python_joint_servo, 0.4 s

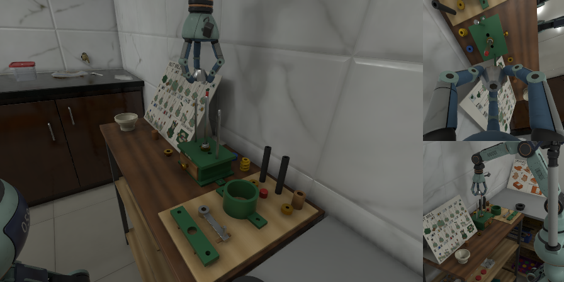R joints -4 20 88 0 64 -126, 510 34 282, 0 0 -100, -64 77 0, 41, tips 0 -28 146, 25 15 146, -24 14 146. Torso joints 271. Base. Camera 196 -485 394, 51 73 -45, 83 -55 4
arm.servo_j([-0.066, 0.344, 1.532, -0.006, 1.121, -2.199])
arm.gripper.move(0.041)
arm.move_thumb(0.000, -0.028, 0.146)
arm.move_index(0.025, 0.015, 0.146)
arm.move_middle(-0.024, 0.014, 0.146)
torso.move(0.271)
base.move(0.000, 0.000, 0.000)

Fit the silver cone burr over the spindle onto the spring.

arm.servo_j([-0.028, 0.375, 1.484, -0.003, 1.138, -2.225])
arm.gripper.move(0.026)
arm.move_thumb(0.000, -0.011, 0.140)
arm.move_index(0.004, 0.002, 0.136)
arm.move_middle(-0.004, 0.002, 0.136)
